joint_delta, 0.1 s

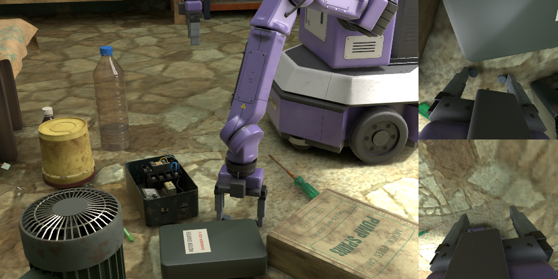R joints 127 44 58 108 85 93 -154, 477 -178 284, 0 0 -100, 0 -100 0, 94. L joints 117 25 -18 91 19 -27 34, 436 479 14, 0 1 -100, 93 -37 0, 86. Torso joints 12. Camera 619 1444 661, -11 -90 -42, -99 12 -1

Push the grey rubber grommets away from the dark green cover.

L501504503500486501478500
